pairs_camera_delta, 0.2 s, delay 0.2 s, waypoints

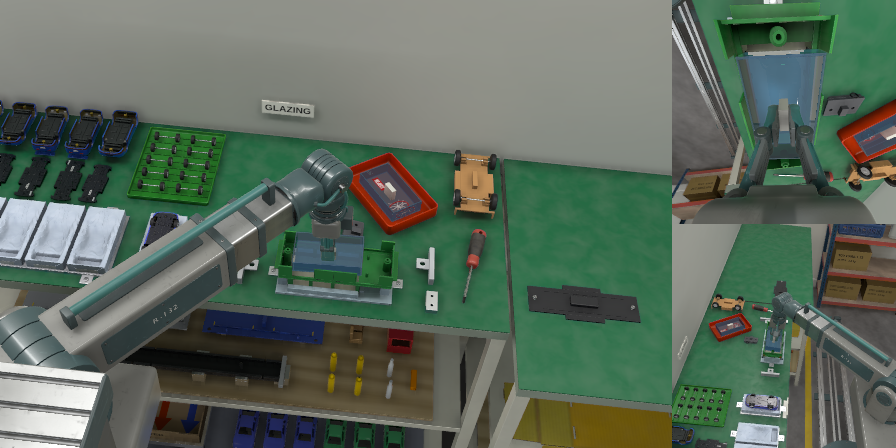R -15 51 1638, 1 60 80, 9 -80 59, 10. Base. Camera 1337, 5 -67 -74

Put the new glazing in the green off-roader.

position x=-4 y=+8 z=+8 grip=-2 | base forward=+0 left=+0 turn_left=+0.0
